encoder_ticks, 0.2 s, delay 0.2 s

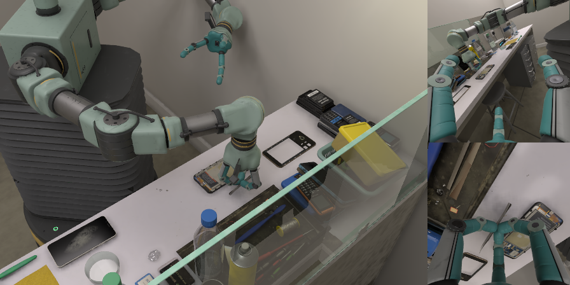R joints 99 41 -98 66 -119 111 28, 601 -348 22, 0 0 -100, -77 64 0, 1, tips 0 -12 131, 6 3 131, -6 3 132. L joints 99 45 -118 94 -3 66 143, 474 57 122, -20 -98 -7, -98 19 8, 142, tips 0 82 147, 71 -41 147, -71 -41 147. Torso joints 148. Camera 597 -1095 905, -6 71 -70, 100 10 1
3172,2518,936,2801,694,3306,2371,1,0,-12,131,6,3,131,-6,3,132,3171,2557,710,3115,2017,2797,3673,142,0,82,147,71,-41,147,-71,-41,147,148

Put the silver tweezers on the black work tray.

3192,2559,944,2880,666,3292,2434,0,0,-8,129,0,1,127,0,0,127,3172,2557,710,3116,2017,2796,3674,142,0,82,147,71,-41,147,-71,-41,147,148
